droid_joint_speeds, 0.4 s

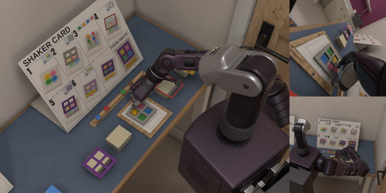R joints 46 41 -67 90 89 -51 -80, 479 -75 24, 32 10 -94, -26 97 1, 7, tips 15 25 90, 15 52 92, 5 37 57, -8 35 50, -18 34 45. Torso joints 720. Base. Camera -141 367 1150, 45 -34 -82, -60 -80 0

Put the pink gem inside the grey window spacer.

[-0.05, -0.02, -0.02, -0.01, -0.04, 0.05, -0.01, 0.96, 0.000, -0.002, 0.000, 0.000, 0.000, 0.000, 0.000, 0.000, 0.000, 0.000, 0.000, 0.000, 0.000, 0.000, 0.000, 0.000, 0.000, 0.000, 0.000]
